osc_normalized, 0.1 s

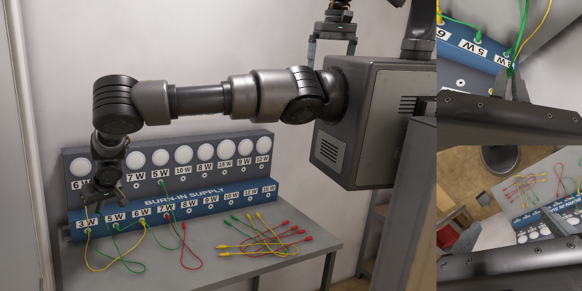R 312 48 634, 0 0 -100, 0 100 0, 110. L 402 737 165, 42 28 -86, -54 84 1, 12. Base. Camera -603 600 712, 92 -23 -32, -23 -97 5

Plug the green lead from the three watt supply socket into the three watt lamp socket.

[0.000, 0.000, 0.000, 0.000, 0.000, 0.000, -1.00, 0.116, -0.087, -0.011, 0.003, -0.003, -0.108, 1.00, 0.000, 0.000, 0.000]
